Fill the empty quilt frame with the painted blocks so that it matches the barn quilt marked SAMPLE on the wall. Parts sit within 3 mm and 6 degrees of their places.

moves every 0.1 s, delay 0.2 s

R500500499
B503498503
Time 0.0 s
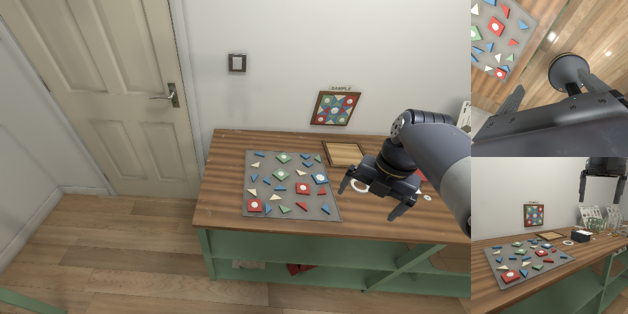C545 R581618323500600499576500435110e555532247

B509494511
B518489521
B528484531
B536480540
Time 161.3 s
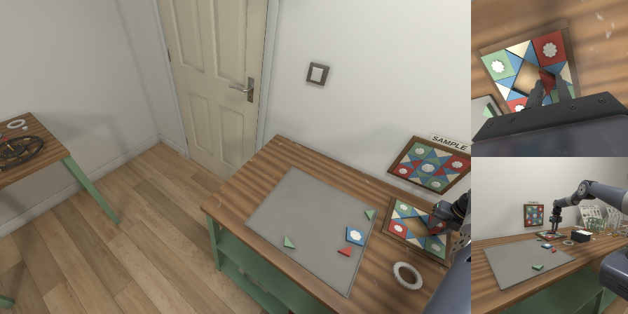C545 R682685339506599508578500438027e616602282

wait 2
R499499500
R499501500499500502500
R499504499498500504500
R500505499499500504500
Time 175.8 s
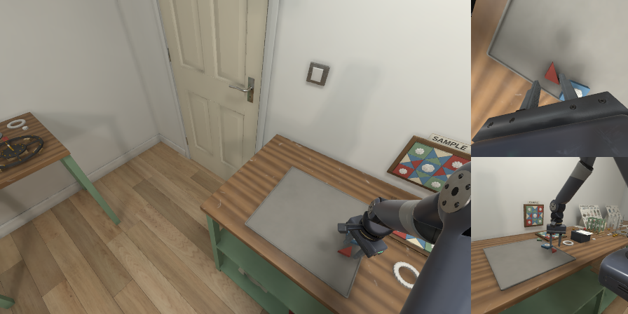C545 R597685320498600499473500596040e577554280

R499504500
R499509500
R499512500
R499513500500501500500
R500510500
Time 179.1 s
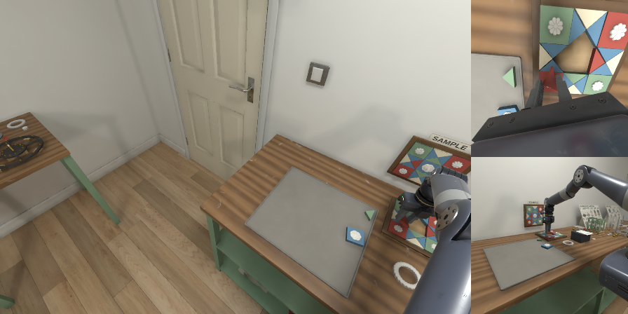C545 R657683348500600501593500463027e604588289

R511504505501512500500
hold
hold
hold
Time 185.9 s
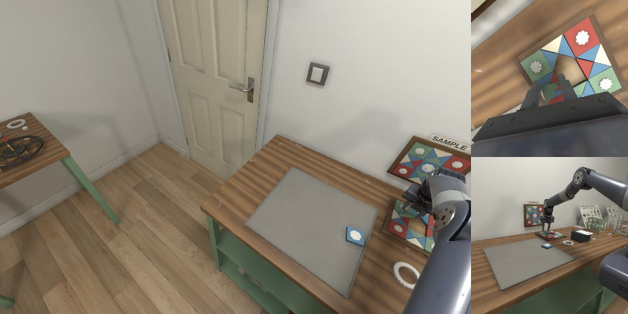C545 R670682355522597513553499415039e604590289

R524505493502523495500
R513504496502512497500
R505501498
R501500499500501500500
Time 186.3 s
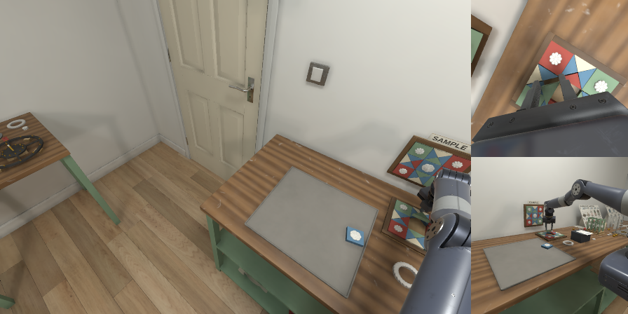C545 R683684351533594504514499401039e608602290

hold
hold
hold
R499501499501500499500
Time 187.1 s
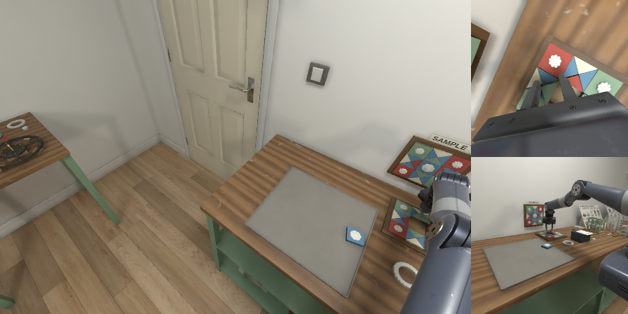C545 R684686351535594505511501401039e609603290

R500504499
R499503499
R499503500
R501503501
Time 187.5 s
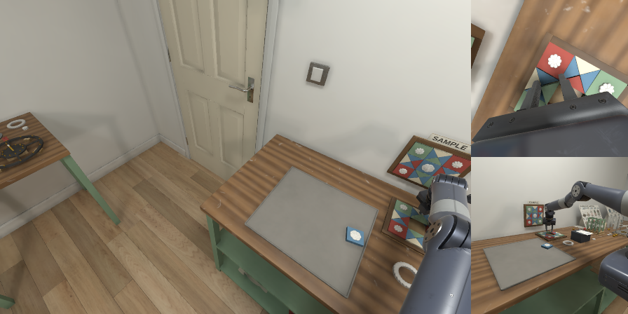C545 R684688351535594505511501401039e609604290

R502503501
hold
hold
R500499499
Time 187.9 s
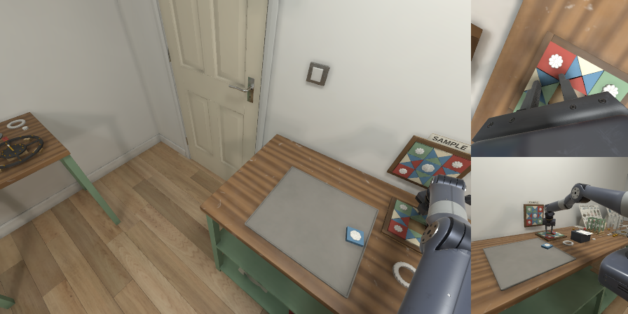C545 R685690352535594505511501401039e609607290

hold
hold
R500499499500501499500
R500499499500501499510
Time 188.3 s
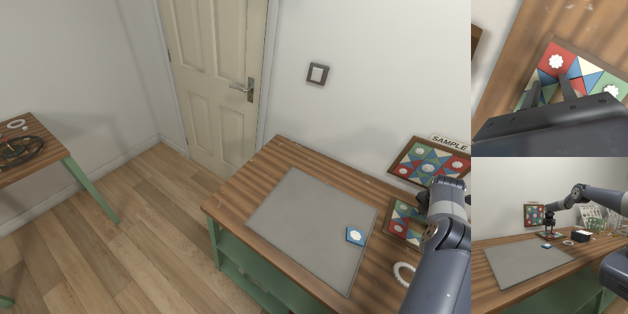C545 R685690352534594505512501401039e609607290

R500499499500500500506
hold
hold
R499497499
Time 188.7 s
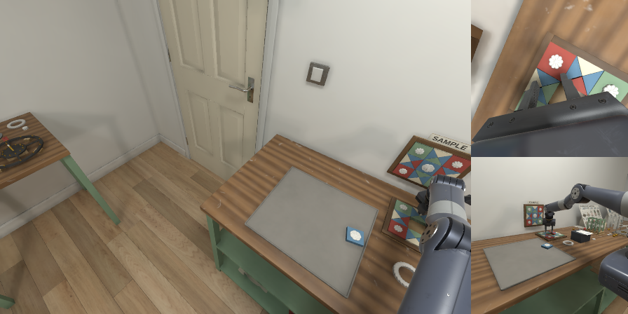C545 R685690352535594505511501401045e609607290

R499493499
R495487498500501500500
R487482496501502502500
R473482494501505504524
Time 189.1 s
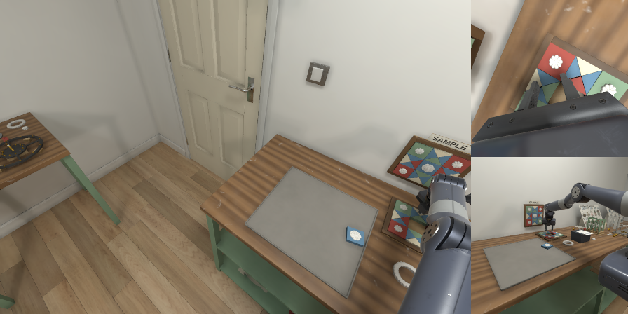C545 R685688351535594505511501401045e609606290

R456489490501508507500
R442497488502511509500
R438500486502512509500
R436500486501512510500
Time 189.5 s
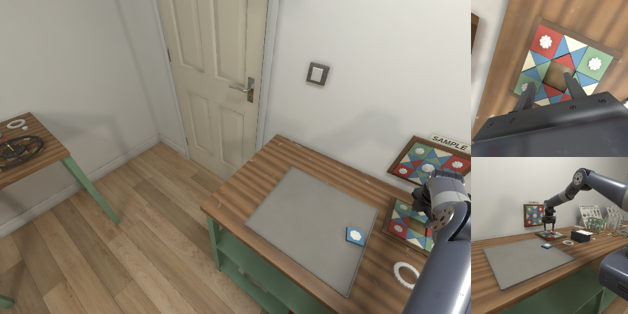C545 R670683348528596503501503400063e604591289

R435500486500513510500
R435500485499513510500
R435500485499513510500
R437501486499513510500
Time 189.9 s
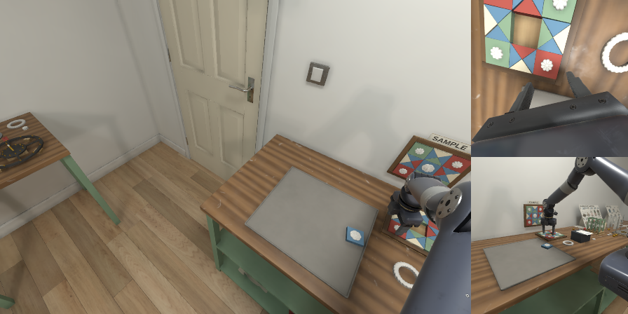C545 R642683343515599500482503402069e594574288

R442503487499511509500
R452504490499509508500
R469504493499506505500
R485504496500503503500
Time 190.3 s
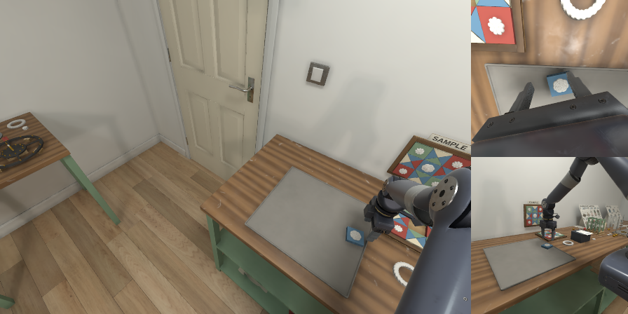C545 R616684337502600498464499407069e585565287

hold
hold
hold
R499504499499501500500
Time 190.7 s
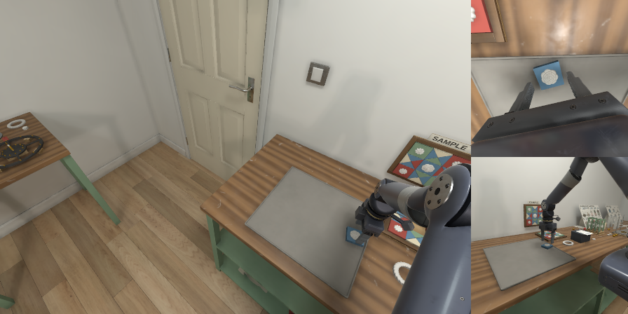C545 R610685336499600497461497408069e582563287

R498509499
R498513500
R499513500
R499510499
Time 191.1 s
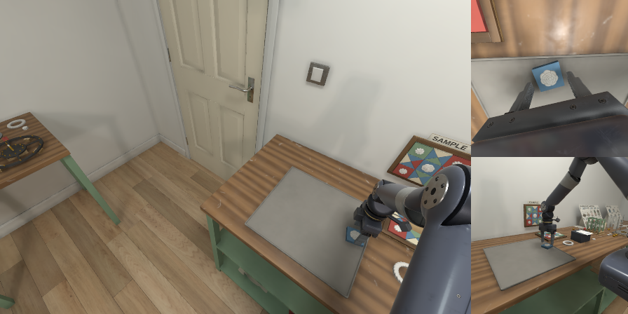C545 R610688336498600496460496409069e583565288

R499506498
R500502499
R500500499500500500484
R500499499
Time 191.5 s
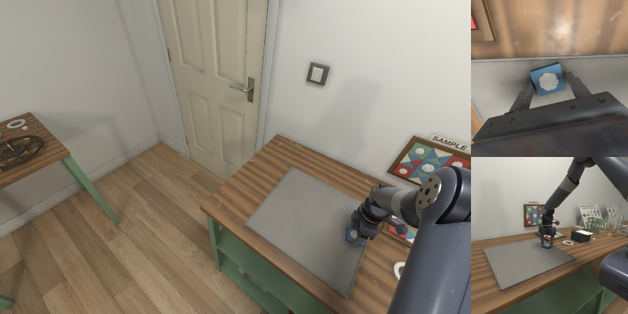C545 R609692336498600496460496409069e584568290

hold
hold
R500498499
R500494499500500500494
R500488499
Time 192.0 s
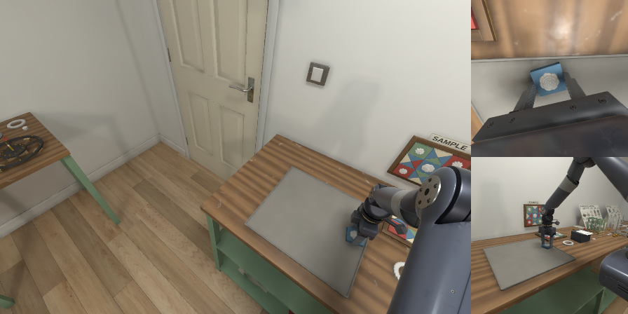C545 R609692336498600496460496409056e584568290

R502481499501497500500
R506477499501493500500
R514483500500483500500
R522492502500472501500
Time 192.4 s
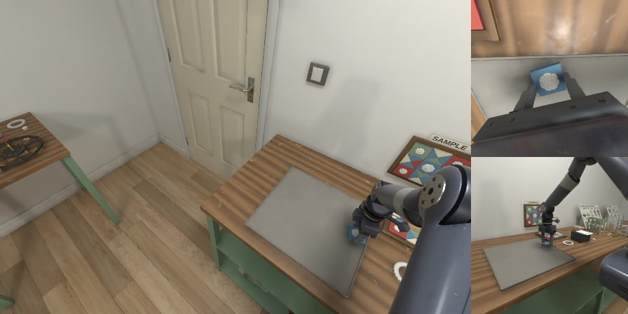C545 R610687336499600496462496408056e583565288

R528498503501463501500
R531499503502459500500
R533498504501458500500
R533499504501458500500
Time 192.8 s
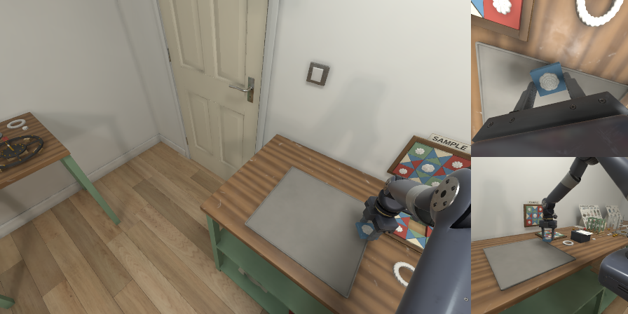C545 R618683337499600497499497400056e586565287

R533499503501457500500
R532499503501457499500
R532499504501457499500
R533499504501457499500
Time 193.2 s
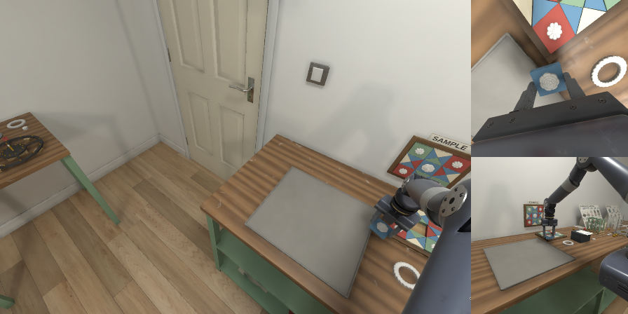C545 R633683339499600498559499420056e593571286

R533499503501458499500
R532499503501458499500
R532499504500457499500
R532499504500457498500
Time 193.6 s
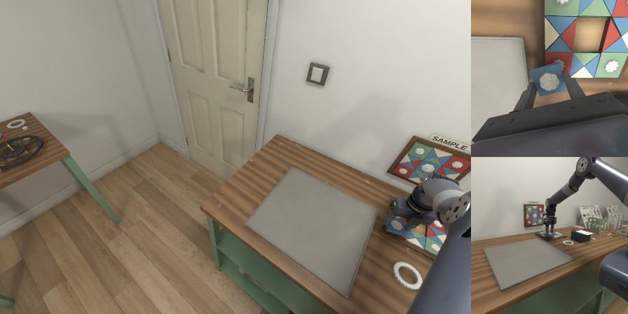C545 R647683341501600500596500472056e600578286

R532499504501458498500
R532500503501458498500
R529502503500461499500
R526504503500465498500
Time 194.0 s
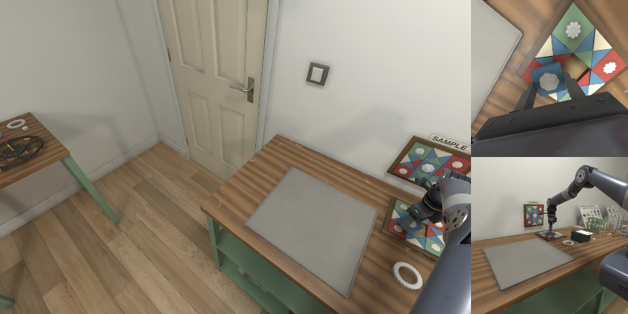C545 R662683343501600502593498536056e607589286

R517505502500477498500
R508504501500488499500
R503502500
hold
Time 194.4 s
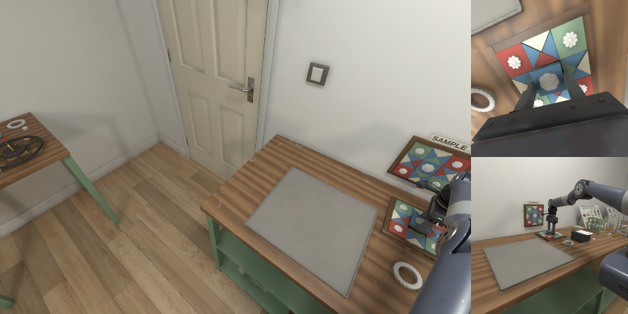C545 R672685345502600503565497576056e612603287

hold
R499500499500500500500
R500502499500499500500
R501504499500498500500
R500504498
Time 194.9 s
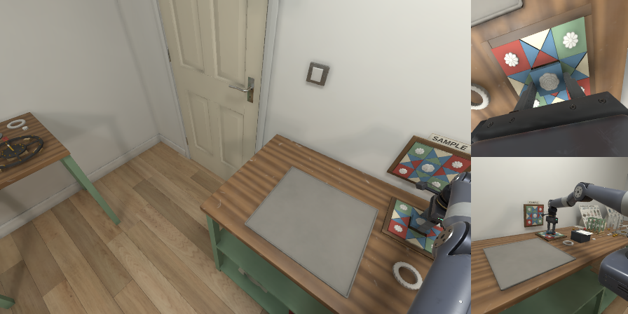C545 R673685345502600503562497578056e612605287

R500505498
R500504499
R499504499
R499502500
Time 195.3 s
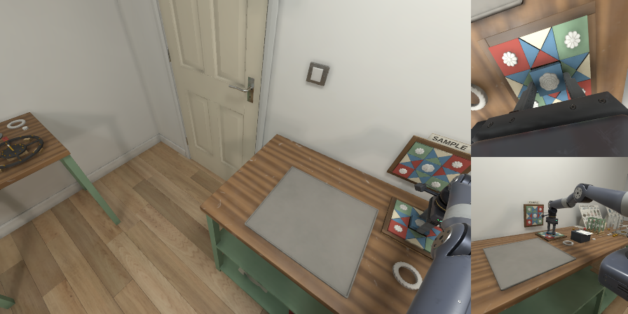C545 R674688345502600503561497579056e613607287

R500502500
R500503499
R500503499
hold
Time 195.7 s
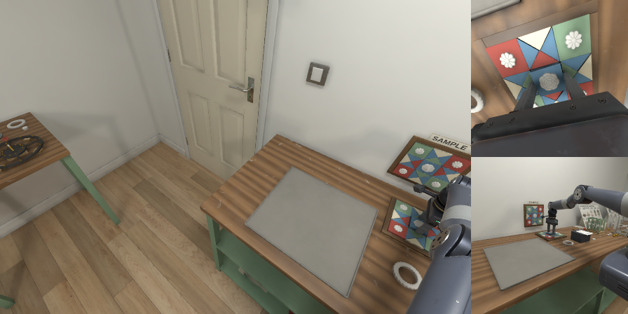C545 R674689345502600503561497579056e613608287

R499500499
hold
hold
R500499499500500500510
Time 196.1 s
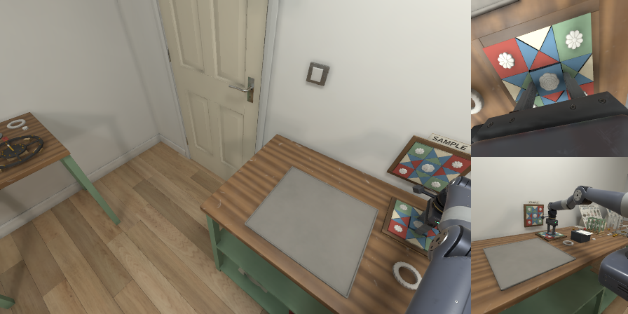C545 R674690345502600503561497579056e613609287

R500499499500500500506
hold
hold
hold
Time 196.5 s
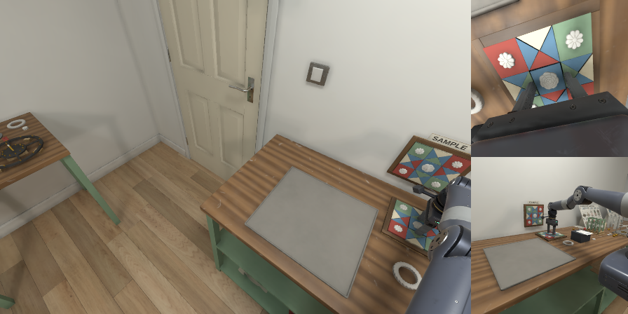C545 R674690345502600502561497579062e613609287

R499496499
R499492499
R500482498
R501472496500500500527
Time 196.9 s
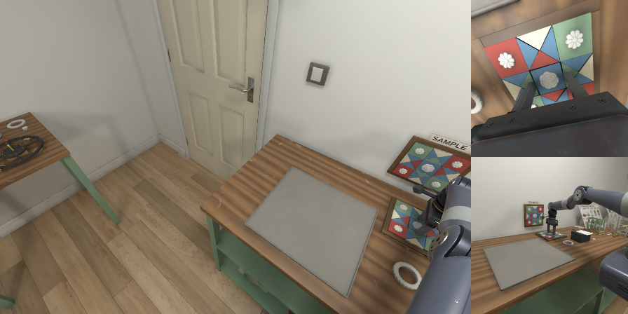C545 R673690344502600502561497579062e613609287

R502466492
R503465489
R503465487
R503465487
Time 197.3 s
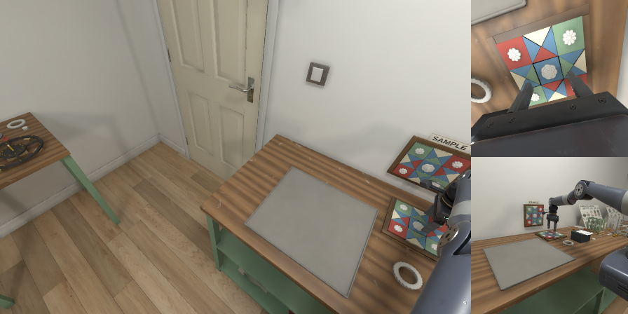C545 R674679343502600503561497579076e612601285

R503471490
R501481494
R500490497
hold
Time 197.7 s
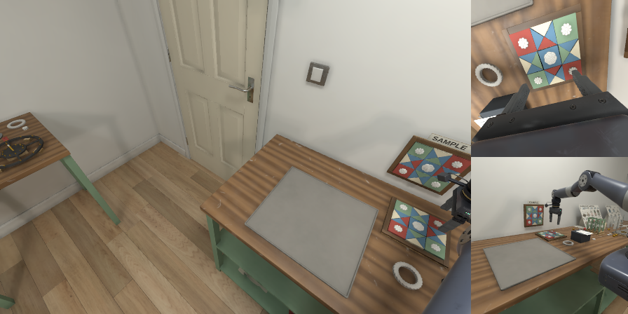C545 R676665339502600503561497579089e612591282

hold
hold
hold
hold
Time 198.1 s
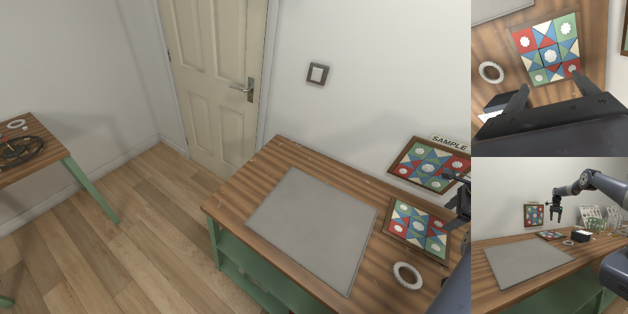C545 R676663338502600503561497579089e612590281

hold
hold
hold
hold
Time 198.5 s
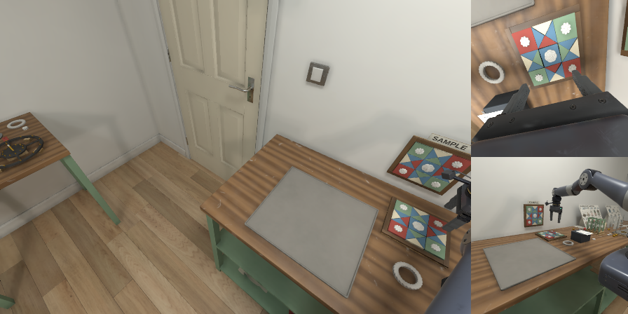C545 R676663338502600502561497579089e612590281

hold
hold
hold
hold
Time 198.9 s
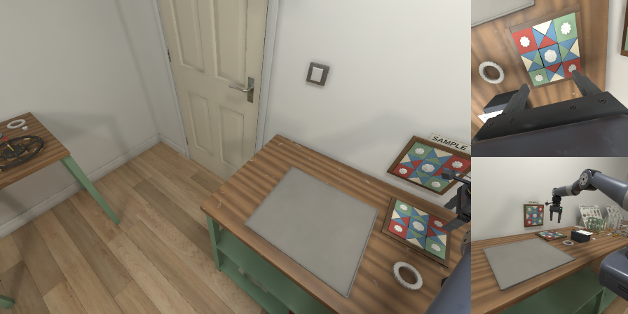C545 R676663338502600502561497579089e612590281

done
